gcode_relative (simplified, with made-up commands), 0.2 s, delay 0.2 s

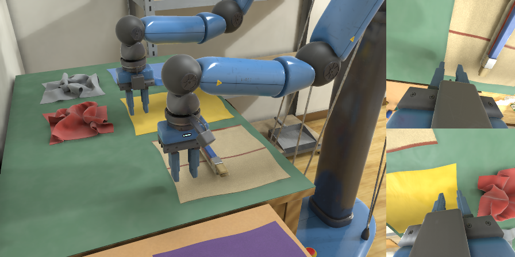R 603 -85 847, 0 0 -100, 100 -2 0, 30. L 581 238 842, 1 0 -100, -100 3 -1, 30. Base. Camera 780 825 1312, -30 -81 -50, -93 36 -2

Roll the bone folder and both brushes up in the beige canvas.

T2 G91 G1 X2.3 Y-15.2 Z0.1
M100 (base) -2.3 14.7 0.0
